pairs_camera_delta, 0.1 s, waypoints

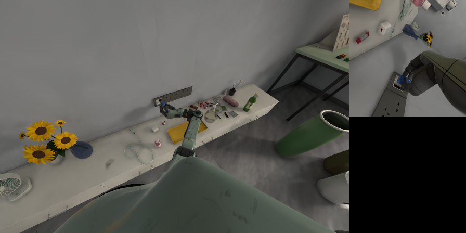R -79 -77 896, -61 -63 48, -79 45 -41, 18, tips 20 36 148, 30 73 150, 8 74 150, -13 52 68. Base. Head -59 52. Camera 840, 0 -62 -78

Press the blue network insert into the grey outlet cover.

position x=-3 y=-4 z=+1 rotation rx=+3.6 ry=-0.5 rz=+0.1 grip=-14 thumb thumb_x=+1 thumb_y=+7 thumb_z=-2 index index_x=-1 index_y=-4 index_z=-1 middle middle_x=+0 middle_y=-3 middle_z=-1 ring ring_x=+0 ring_y=+0 ring_z=+0 | base forward=+0 left=+0 turn_left=+0.0 | head pan=+0.1 tilt=+0.0
